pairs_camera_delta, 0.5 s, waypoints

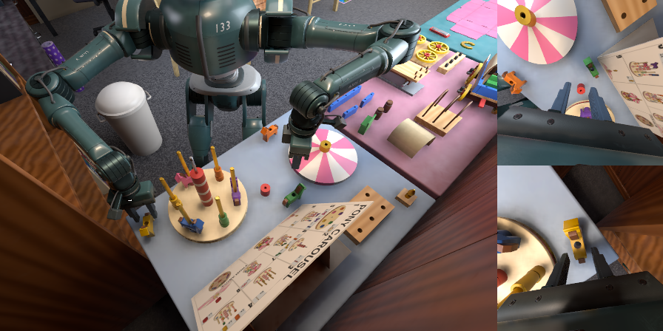R -308 150 755, 8 70 71, -97 21 -10, 42. L 131 -19 694, 3 56 83, -18 82 -55, 35. Base. Camera 750, -3 -56 -83

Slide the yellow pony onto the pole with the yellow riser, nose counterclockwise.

R: position x=+0 y=+7 z=+11 rotation rx=+0.5 ry=-0.5 rz=-0.3 grip=-40 | L: position x=+0 y=+0 z=+1 rotation rx=+0.2 ry=+0.1 rz=+0.1 | base forward=+0 left=+0 turn_left=+0.0
